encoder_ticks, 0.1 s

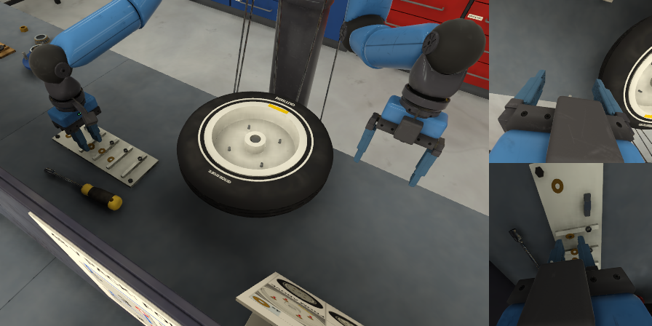R joints 2 31 53 0 -84 88, 609 -233 39, 1 0 -100, -100 0 -1, 29. L joints 36 3 118 9 -109 -32, 415 420 184, 25 0 -97, 0 -100 0, 94. Torso joints 822. Base. Camera 881 382 638, -55 -32 -77, -53 85 3
2069,2396,2657,2047,1095,3054,29,2459,2083,3394,2148,802,1682,94,822,0,0,2048

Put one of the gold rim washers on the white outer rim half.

2068,2398,2642,2047,1107,3055,29,2460,2083,3394,2148,802,1682,94,822,0,0,2048
